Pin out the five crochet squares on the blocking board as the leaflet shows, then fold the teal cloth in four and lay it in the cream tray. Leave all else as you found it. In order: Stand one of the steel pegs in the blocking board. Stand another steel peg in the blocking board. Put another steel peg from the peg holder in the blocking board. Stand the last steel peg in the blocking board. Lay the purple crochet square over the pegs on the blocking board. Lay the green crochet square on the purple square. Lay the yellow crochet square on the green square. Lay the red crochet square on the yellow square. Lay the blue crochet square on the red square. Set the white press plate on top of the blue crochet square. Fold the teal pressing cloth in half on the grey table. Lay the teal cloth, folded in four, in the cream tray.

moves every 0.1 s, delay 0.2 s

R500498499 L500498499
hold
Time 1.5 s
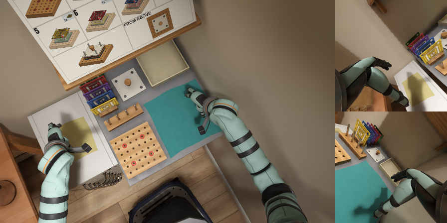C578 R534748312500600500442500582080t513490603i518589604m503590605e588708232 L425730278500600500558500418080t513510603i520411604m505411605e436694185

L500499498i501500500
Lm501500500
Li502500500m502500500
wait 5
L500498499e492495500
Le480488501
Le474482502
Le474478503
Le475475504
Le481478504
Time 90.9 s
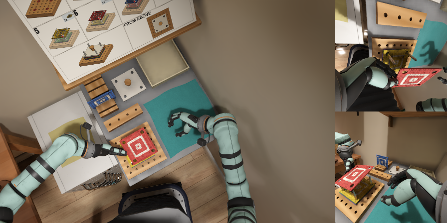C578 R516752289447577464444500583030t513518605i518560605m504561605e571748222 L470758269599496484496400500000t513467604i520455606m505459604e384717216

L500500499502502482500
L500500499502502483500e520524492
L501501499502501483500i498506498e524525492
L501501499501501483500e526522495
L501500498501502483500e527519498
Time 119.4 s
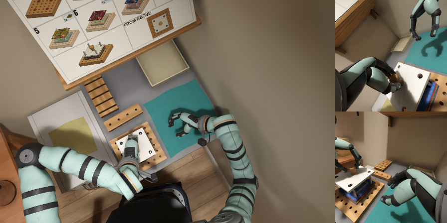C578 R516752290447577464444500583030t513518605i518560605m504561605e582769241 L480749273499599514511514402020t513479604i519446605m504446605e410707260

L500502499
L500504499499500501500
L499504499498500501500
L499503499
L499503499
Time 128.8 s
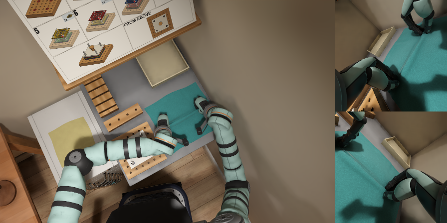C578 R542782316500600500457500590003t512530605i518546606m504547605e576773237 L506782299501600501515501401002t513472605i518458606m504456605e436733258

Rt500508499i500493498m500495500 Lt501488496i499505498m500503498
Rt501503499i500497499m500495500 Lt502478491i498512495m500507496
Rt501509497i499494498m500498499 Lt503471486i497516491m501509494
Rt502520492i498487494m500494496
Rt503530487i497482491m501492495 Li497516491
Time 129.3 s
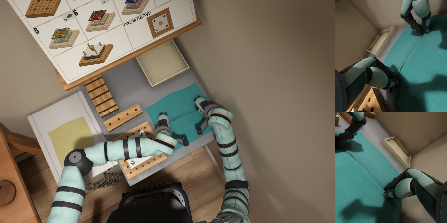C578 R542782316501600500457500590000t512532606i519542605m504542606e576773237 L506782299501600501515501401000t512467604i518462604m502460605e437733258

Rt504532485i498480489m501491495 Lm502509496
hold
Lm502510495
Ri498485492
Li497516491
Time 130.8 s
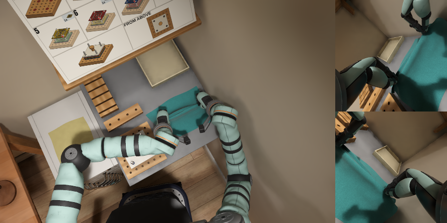C578 R541766318498600506457494590000t512537605i517537604m507543606e577769244 L506766300498600506515506401000t511465604i518463604m502460605e436725261

R489477517507499504500e487495516 L490478515507499503500
R485486524509499504500e483498513 L486486522508498504500
R483491528510499504500e482499510 L484491526509498505500
R483495529510498504500e482500508 L484495527510498505500
R483496529510498504500 L484496527510499504500t505475487
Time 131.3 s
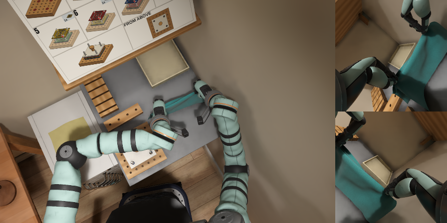C578 R536752328491598518456480588000t512537605i517537604m507543606e573765252 L500753310491598518516519403000t511465604i518463604m502460605e435718263

R483496528510499505500 L484497525510499504500
R484497526509499504500 L485496524509499504500
R487497522508499503500 L487496520507499503500
R493498512505499502500 L492497510505499502500
R497499502503500501500
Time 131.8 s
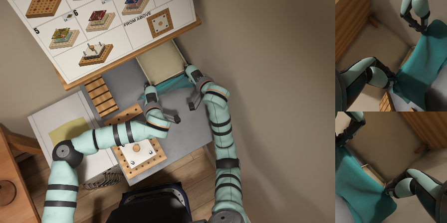C578 R526751344482593533456463582000t512537605i517537604m507543606e565764257 L492751325482592534516536408000t511464604i518463604m502460605e433716263

L500499498
hold
hold
hold
hold
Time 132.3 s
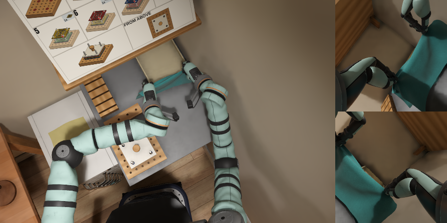C578 R525751346481591536456459580000t511537605i517537603m507543606e564764257 L491751327481591536516539410000t511464603i518463604m502460605e432716263

hold
hold
hold
hold
hold
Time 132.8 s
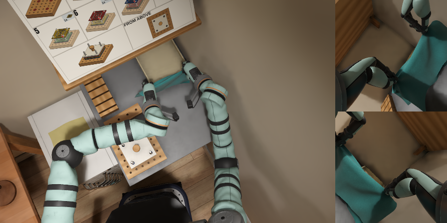C578 R525751346481591536456459580000t511537605i517536603m507543606e564764257 L491751327481591536516539410000t511464603i518463604m502460605e432716263

hold
hold
hold
hold
hold
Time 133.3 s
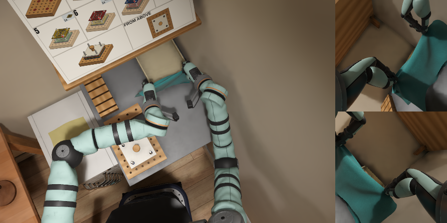C578 R525751346481591536456459580000t511537605i517537603m507543606e564764257 L491751327481591536516539410000t511464603i518463604m502460605e432716263

hold
hold
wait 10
R501508496 L501508496e502502500
R503517493 L502518493e503507499
R505520488 L505520488t505476488
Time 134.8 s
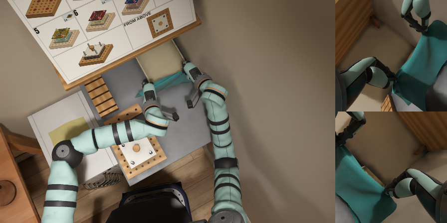C578 R525751346481591536456459580000t511537605i517537603m507543606e564764257 L491751327481591536516539410000t511464603i518463604m502460606e432716263

R507517484499500499500 L507517483499500499500
R510512478498500499500 L510512477498500499500
R513508473498500499500e509510480 L513508473497500499500
R514507471498499499500e509510479 L514507471497500499500
R514507471497499499500 L514507471498500499500
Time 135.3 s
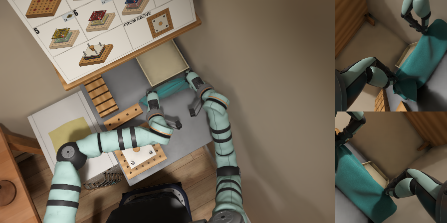C578 R529761339482592535456461581000t511537605i517537603m507543606e567770248 L495761320481592535517538409000t511463603i518463604m502460606e434722262

R513508472497500498500 L513509472498500499500e510511496
R513509474497500498500 L513510473497500499500
R512511475497500499500 L512511475497500498500
R511513476497500499500 L511512476497500498500
R511514478496500498500 L510514477497500499500
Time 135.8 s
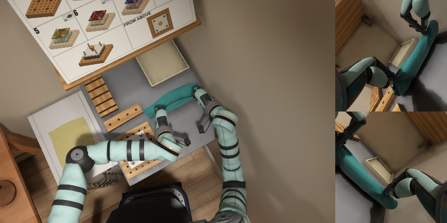C578 R537766324484594531455465582000t511537605i517536603m507543606e574775235 L503766305484594531517533407000t511463603i518463604m502460606e439729259

R510514479496500498500 L510515479497499499500
R510515479497500498500e504504479 L510515479497500498500e509510494
R510515479497500498500e503504478 L509515479497500498500e508509494
R509515480497500498500e504502480 L509515480497500498500e508510493
R508513483497500499500e504501482 L508513482497500499500e508509493
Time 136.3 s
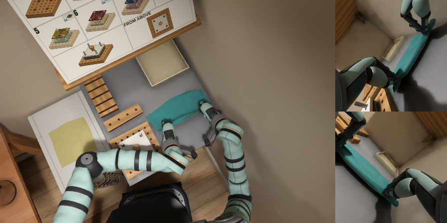C578 R543774313486596526454471584000t511537605i517536603m507543606e578777223 L509774294486596526519528406000t511463603i518463604m502460606e444737256

R505507489e502500490 L505507489498500499500
R501501496499499499500
R499499499 L499499499
hold
hold
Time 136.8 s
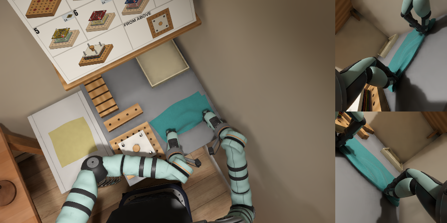C578 R548780305489597522453476585000t511537605i517536603m507543606e580778215 L513781286489597522519524405000t511463603i518463604m502460606e448741253

hold
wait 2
Rt504526487i498487492m497490494 Lt505478489i497514492
Rt503511495i500499499m497500498 Lt504489494i499504497m501502497
Rt503489500i502519503m499512499 Lt502507500i501490501m501489499
Rt503473501i501528502m501519499 Lt502517502i500481502m501485500
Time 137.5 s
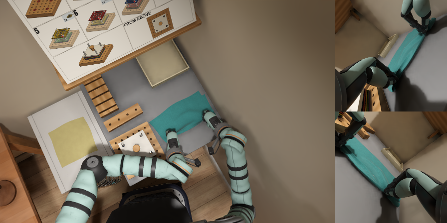C578 R548780305489597521453476585000t510537604i517536603m505543606e580778215 L513781286489597522519523405000t511463603i518463604m502460606e447741253

Rt503473502i500528502m501520500 Lt502518502i500486501m501487500
Rt501481500i499517499m501514500 Lt501512501i499489500m501490500
Ri499507499m501507500 Lt500504500i500495500m500495500
Rm500503500 Li500497500
Rt500499500
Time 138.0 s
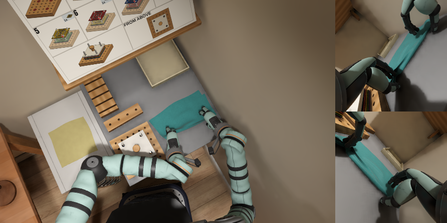C578 R548780305489597521453476585040t513513605i518567605m504566605e580778215 L513781286489597522519523405022t513479604i518445605m503443605e447741253

hold
R499496499 L499495498
R499487499 L500485498
R498478499500501500500 L499476499
R496475500499504500500 L495470502500501500500
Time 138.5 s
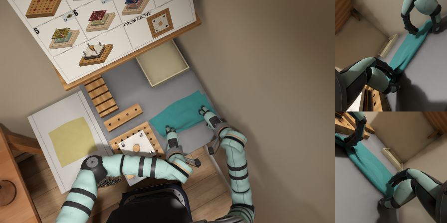C578 R548780305489597521453476585044t513511604i518568605m503567605e580778215 L513779286489597522519523405024t513479604i518442605m503442605e447741253

R491478501499508501500 L489467508500503500500e488487509
R484485502498514501500 L479467518499505499500e476479514
R479492502497518501500 L471467525499506499500e465476515
R477495502497520501500 L467467527499507499500
R478496503497521501500 L464469523499508498500
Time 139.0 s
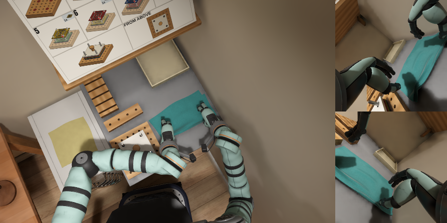C578 R543770306491598520468478592044t513511604i518568605m503567605e579777223 L507763292491597521514522404024t513479604i518442605m503442605e441736257

R478496503496521501500e461503515 L459472514499508498500
R477497502496521500500e470499517 L453477505499508498500
R478497502497521500500e478497519 L450483496499509499500
R480498502497521501500e480496519 L449487490498509499500
R485501502496520501500e481496516 L449489488498508499500
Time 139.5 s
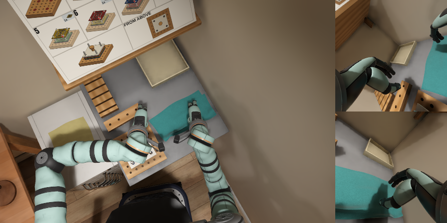C578 R531769308497599516507484599044t513511604i518568605m503567605e560779230 L484749300498598520499520402024t513479604i518442605m503442605e416726258

R490503501497519501500e483496511 L451490488498507499500
R495505500498516501500e484498504 L459491490498506499500
R499505499498511500500e487499501 L471493492499505499500
R500503499499505500500 L486496496
hold
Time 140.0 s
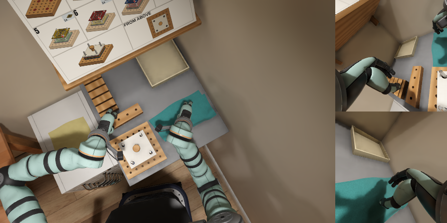C578 R525771308500599511540490591044t513511604i518568605m503567605e550778236 L459744294503598518485518403024t513479604i518442605m503442605e387724244

R501499499500500500500 L501499500
hold
hold
hold
R501498499 L501499499
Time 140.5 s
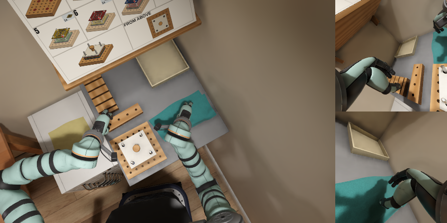C578 R525772308500599511543490590044t513511604i518568605m503567605e548778236 L457744294503598518484518403024t513479604i518442605m503442605e383724241

R502499499
hold
hold
hold
R500499500 L501500499
R500500500e506494499 Le501500496
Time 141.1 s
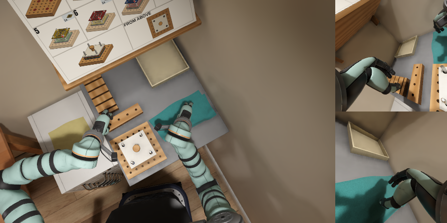C578 R525772308500599511543490590044t513511604i518568605m503567605e548778236 L457744294503598518484518403024t513479604i518442605m503442605e383724241

Re511488496 Le501497493
Re515483494 Le502494490
Re516480494 Le502494489
Re516479494 Le502493488
Re514479495 Le502493488
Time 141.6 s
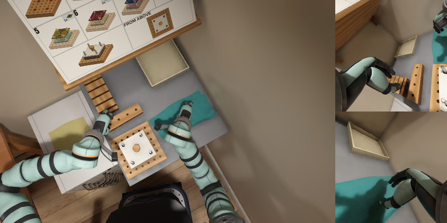C578 R525772308500599511543490590044t513511604i518568605m503567605e552774234 L458744294503598518485518403024t513479604i518442605m503442605e384722238

R501499499e512480495 Le502492490
Re509483496 L500499499e502493491
R501498499e507487498 L500498499e502495494
R500498499e504492500 L500498499e501497497
hold
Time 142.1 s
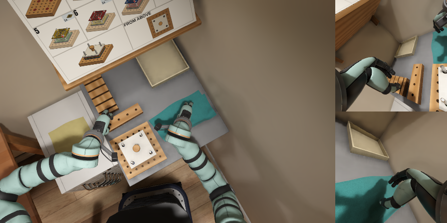C578 R525772308500599511543490590044t513511604i518568605m503567605e559763231 L457744294503598518484518403024t513479604i518442605m503442605e385717233

hold
R500500500499507501500e492500504
R500502500498515501500e484499506 L500497499500500500500
R500503500497519501500
R500503500497520501500
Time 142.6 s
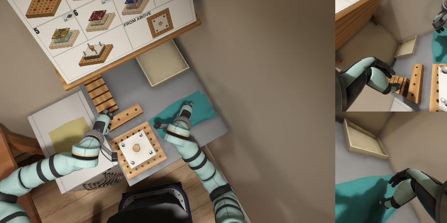C578 R525773309500600509549492587044t513511604i518568605m503567605e559761231 L458744294503598518484518403024t513479604i518442605m503442605e385717232

R499504500497521501500
R499505501497521501500e470495505
R500505500497520501500e475493507 L501498499
R500505500497518500500e482493508
R500507500498513500500e492495508
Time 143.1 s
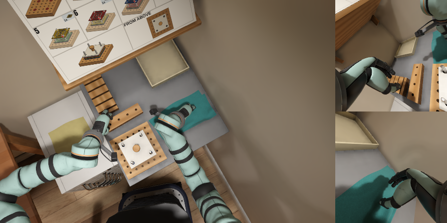C578 R525776309500600503579498562044t513511604i518568605m503567605e543760232 L457744294503598518485518403024t513479604i518442605m503442605e385717232

R500509500500507500500e501498505
R501511499e507500503
R501510499e509501502
R501505499
R501501499
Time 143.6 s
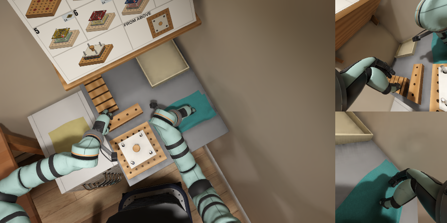C578 R525782309500600501588499548044t513511604i518568605m503567605e539759235 L457744294503598518484518403024t513479604i518442605m503442605e385717232

hold
hold
Rt500505500i500495500m500495500
hold
Ri500495500m500495500
Rt500505500i500495500m500495500
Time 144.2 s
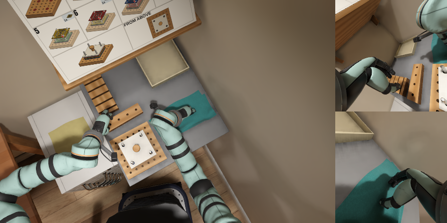C578 R525782309500600501588499548041t513512604i518566605m503565605e541759235 L457744293503598518485518403024t513479604i518442605m503442605e385717232

Ri500495500m500495500
Rt500504500i500496500m500495500
Rt500505500i500496500m500495500
Ri500496500m500495500
Rt500505500i500496500m500495500
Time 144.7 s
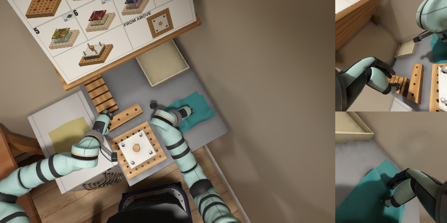C578 R525782309500600501588500548030t513515605i518559605m503558605e541759235 L457744293503598518485518403024t513479604i518442605m503442605e385717232

Rt500505500i500496500m500495500
Rt500506500i500496500m500495500
Rt500506500i500496500m500495500
Rt500506500i500495500m500495500
Rt500507500i500495500m500495500
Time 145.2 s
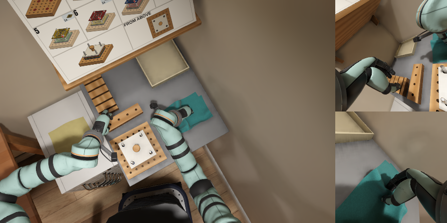C578 R525782309500600501588500548020t513519605i518553605m503551605e540759235 L457744293503598518485518403024t513479604i518442605m503442605e385717232

Rt500507500i500495500m500495500
Rt500507500i500495500m500495500
Rt500508499i500495500m500495500
Rt500508499i500494499m500494499
Rt500508500i500494499
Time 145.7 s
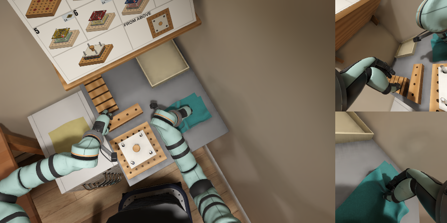C578 R525782309500600501588500548005t512527605i518546606m503544606e540759235 L457744293503598518485518403024t513479604i518442605m503442605e385717232

Rt500502499i500495498
Rt501508498i499496499
Rt502519493i498489496m501493497
Rt503529488i498484492m501490495
Rt504532485i498481490m501489494
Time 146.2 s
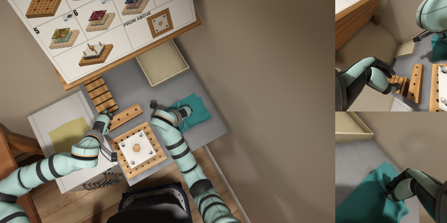C578 R525782309500600501588500548001t512528606i518542605m503541606e540759235 L457744293503598518485518403024t513479604i518442605m503442605e385717232

hold
hold
R500488500501497501500i498482491
R500475501502494502500
R499468501503492501500
R499467501503490501500e504497506
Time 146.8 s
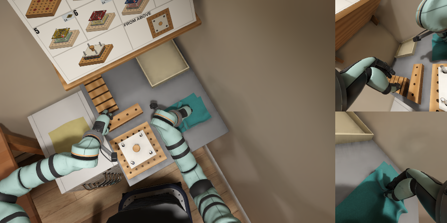C578 R525780309500600501587500549000t513530605i518541605m504541606e540759235 L457744294503598517484518403024t513479604i518442605m503442605e385717232

R498469504503485501500e512496510
R497473506503481500500e517496512
R497479508502478499500e522495513
R497485509501477499500e527494514
R496489508501476499500e530492514
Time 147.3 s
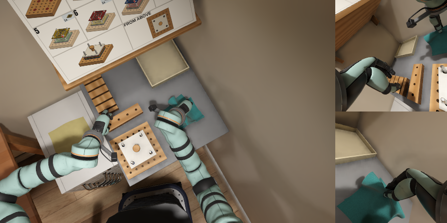C578 R524766311497600506575499566000t512530605i518541605m504541606e544758238 L457744293503598518484518403024t513479604i518442605m503442605e385716232

R496490508501476499500e530491514
R496490508500476499500e529488514
R496490508500476499500e529486514
R496490508501476500500m500488493
R496490508501477500500
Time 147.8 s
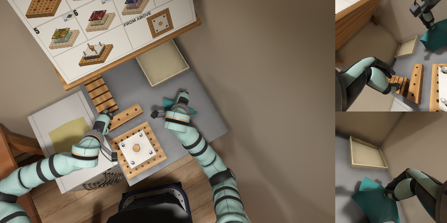C578 R521759316497600506539495592000t512530605i518541605m504541606e559753246 L458744294503598518484518403024t513479604i518442605m503442605e385717232

R496491507501480500500
R498493505500485500500
R499495503500492500500
hold
hold
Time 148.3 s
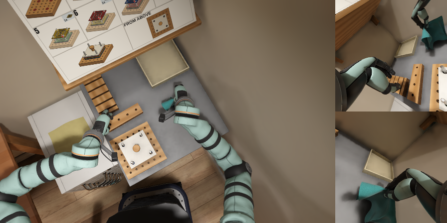C578 R519754321497600506497494600000t512530605i518541605m504541606e570747251 L458744294503598518484518403024t513479604i518442605m503442605e385717232

hold
hold
hold
hold
hold
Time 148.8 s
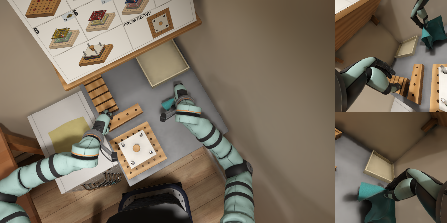C578 R518754321496600506495494600000t512530605i518541605m504541606e571746251 L458744294503598518484518403024t513479604i518442605m503442605e385716232

hold
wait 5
R500497499 L500497499
Re499505505 Le499504504
Re498511508 Le499507507
Re496515511 Le498509510
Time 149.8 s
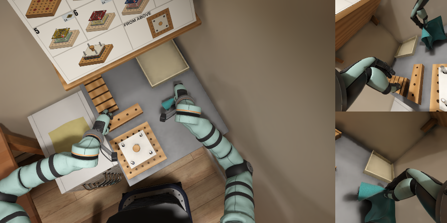C578 R518754321496600506495494600000t512530605i518541605m504541606e571746251 L458743294503598518484518403024t513479604i518442605m503442605e385716232

Re495516512 Le498508511
Re493517512 Le498509511
Re493517513 Le498508511
R500497498e493515512 L501497498e499507511
R500499499e493513511 L501499498e499507509
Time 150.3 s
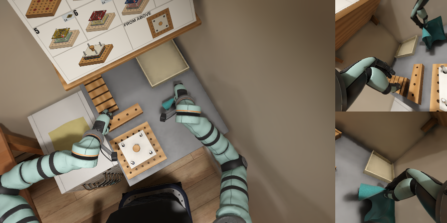C578 R519754321496600506495494600000t512530605i518541605m504541606e569754256 L457744294503598518484518403024t513479604i518442605m503442605e384721237

R500499499e495509508 Le499505506
Re497505505 L500499499
hold
hold
hold
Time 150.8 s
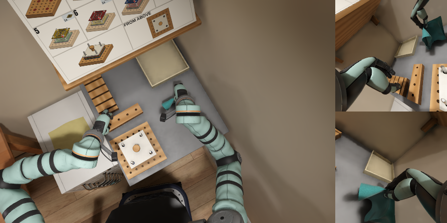C578 R518754321496600506495494600000t512530605i518541605m504541606e566760261 L458744294503598518485518403024t513479604i518442605m503442605e383724241

hold
hold
hold
Re494503498
Re483509495
Re475512493
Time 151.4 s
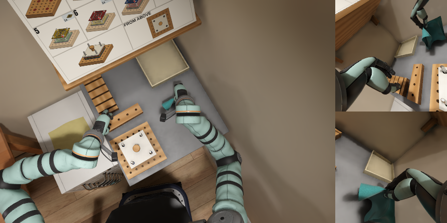C578 R518754321496600506495494600000t512530605i518541605m504541606e566760261 L458744294503598518484518403024t513479604i518442605m503442605e384724241

Re476510493
hold
hold
hold
R497503510502496499500
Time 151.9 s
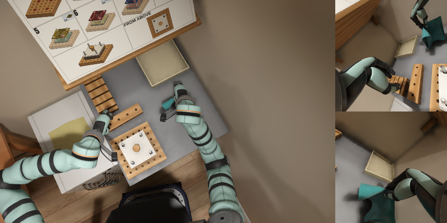C578 R518754321496600506495494600000t512530605i518541605m504541606e556765258 L457744294503598518484518403024t513479604i518442605m503442605e384724241

R493507521504492499500
R493509525505491500500
R493509525505491500500
R492509525505492500500
R492508526506492501500
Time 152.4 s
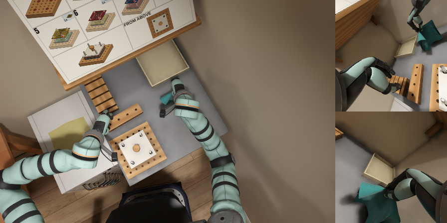C578 R516757329497599510486490598000t512530605i518541605m504541606e561762260 L458744294503598518484518403024t513479604i518442605m503442605e384724241

R492509526506492501500
R491509525506492501500
R491508525507493501500
R492508525508495502500
R491508525508495503500
